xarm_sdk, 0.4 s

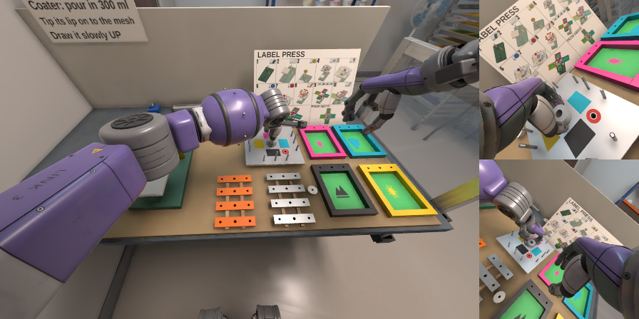R 481 -302 227, -1 0 -100, 97 25 -1, 39, tips 15 20 124, 24 74 125, 6 73 125, -10 40 66. L 618 -145 50, 0 0 -100, -95 31 1, 31, tips 15 -25 124, 24 -71 125, 6 -71 125, -10 -42 56. Base. Head -3 50. Camera 178 -4 463, 64 -3 -76, -4 -100 0
right.set_servo_cartesian([480.9, -302.2, 226.9, -179.6, -0.1, 104.7])
right.set_gripper_position(346)
right.move_thumb(15.1, 19.6, 124.4)
right.move_index(23.5, 73.9, 125.1)
right.move_middle(6.0, 73.4, 125.3)
right.move_ring(-10.0, 40.1, 66.1)
left.set_servo_cartesian([618.5, -145.3, 49.5, 179.7, 0.2, -108.0])
left.set_gripper_position(277)
left.move_thumb(14.9, -24.6, 123.8)
left.move_index(24.4, -70.6, 125.0)
left.move_middle(5.9, -71.2, 125.1)
left.move_ring(-10.4, -42.2, 56.1)
base.move(0.0, 0.0, 0.0)
head.move(-2.5, 49.7)

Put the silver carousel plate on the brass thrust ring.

right.set_servo_cartesian([479.8, -301.5, 227.6, -179.7, 0.0, 104.7])
right.move_thumb(15.2, 19.4, 124.4)
right.move_index(23.8, 73.2, 125.3)
right.move_middle(6.0, 73.6, 125.4)
right.move_ring(-10.0, 40.4, 66.5)
left.set_servo_cartesian([616.3, -77.1, 116.9, 180.0, 0.1, -108.1])
left.set_gripper_position(146)
left.move_thumb(17.4, -52.0, 114.7)
left.move_index(22.1, -55.5, 120.9)
left.move_middle(5.8, -58.0, 120.4)
left.move_ring(-10.4, -42.3, 55.8)
base.move(-0.1, 0.0, 0.0)
